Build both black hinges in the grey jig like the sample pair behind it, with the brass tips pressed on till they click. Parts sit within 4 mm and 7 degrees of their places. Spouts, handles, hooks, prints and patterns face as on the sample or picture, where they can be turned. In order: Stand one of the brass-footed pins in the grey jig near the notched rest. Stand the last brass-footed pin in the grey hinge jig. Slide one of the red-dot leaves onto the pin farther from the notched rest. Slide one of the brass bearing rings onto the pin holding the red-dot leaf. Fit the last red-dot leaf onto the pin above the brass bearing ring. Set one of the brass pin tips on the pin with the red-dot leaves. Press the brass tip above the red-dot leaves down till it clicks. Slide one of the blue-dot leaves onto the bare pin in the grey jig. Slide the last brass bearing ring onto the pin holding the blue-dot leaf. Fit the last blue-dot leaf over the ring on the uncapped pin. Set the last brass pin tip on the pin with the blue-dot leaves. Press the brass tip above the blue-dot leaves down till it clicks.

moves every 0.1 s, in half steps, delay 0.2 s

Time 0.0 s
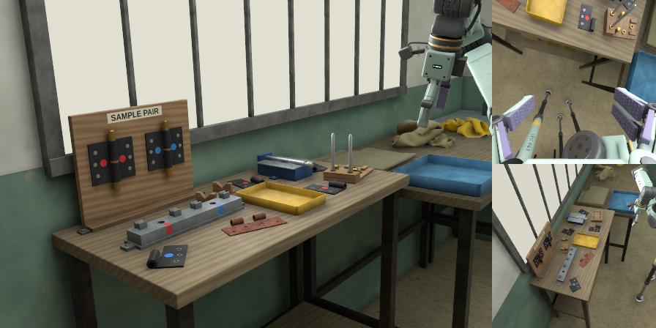C514 R599544509492596525548482586120e646507570

hold
B500502500
B499508500
B497516500
B496524500
B495531500
B494536500
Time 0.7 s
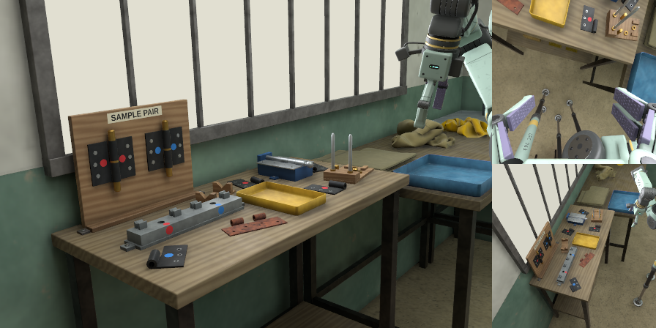C514 R595544507492596525548482586120e644507568

B493539500
B493540500
B494539500
B495537500
B495532500
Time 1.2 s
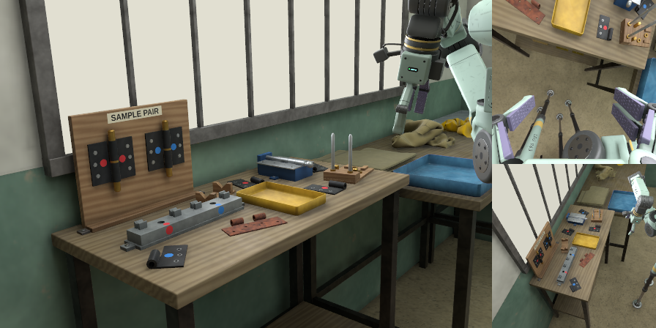C514 R580544494492596525548482586120e630507556

B495527500
B496520500
B498512500
hold
hold
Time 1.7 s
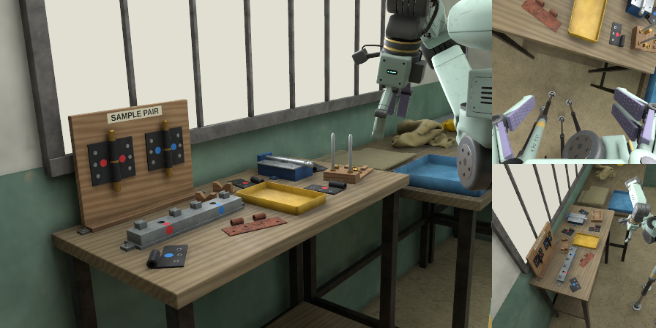C514 R569544484492596525548481586120e616507545

hold
hold
hold
R500498500
R500488500e500488500
R500476500e500476500
